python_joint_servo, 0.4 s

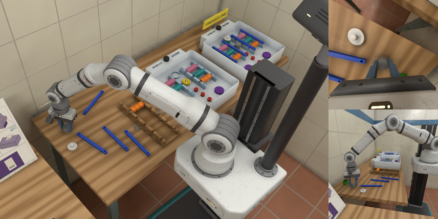R joints 62 65 69 0 47 84, 377 -591 27, 0 1 -100, 57 -82 -1, 30. Torso joints 553. Base. Camera 712 370 1255, -47 -47 -75, -76 65 7
arm.servo_j([1.080, 1.131, 1.203, 0.001, 0.813, 1.459])
arm.gripper.move(0.030)
torso.move(0.553)
base.move(0.000, 0.000, 0.000)

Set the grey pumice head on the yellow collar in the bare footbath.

arm.servo_j([1.133, 0.970, 1.368, -0.001, 0.808, 1.367])
arm.gripper.move(0.000)
